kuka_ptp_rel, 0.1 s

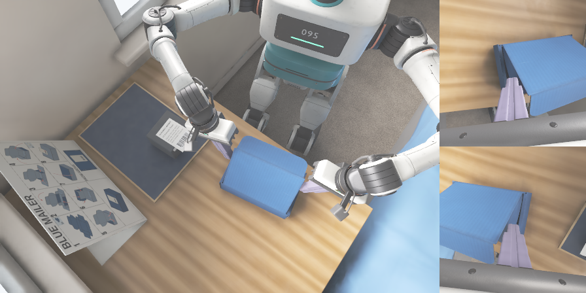R joints 101 32 -86 81 -70 85 -127, 526 -88 153, 2 33 -94, -3 -94 -33, 0. L joints 98 38 -81 79 -72 91 -137, 532 150 155, 0 -34 -94, -2 -94 34, 0. Torso joints 239. Base. Camera 778 39 932, -31 -19 -93, -42 91 -5

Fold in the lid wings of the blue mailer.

R: PTP_REL {A1 -0.59, A2 1.06, A3 -0.26, A4 2.37, A5 -0.52, A6 -1.03, A7 1.01}
R: GRIP(0.2)
L: PTP_REL {A1 -0.76, A2 1.00, A3 -0.13, A4 2.17, A5 -0.38, A6 -0.98, A7 0.83}
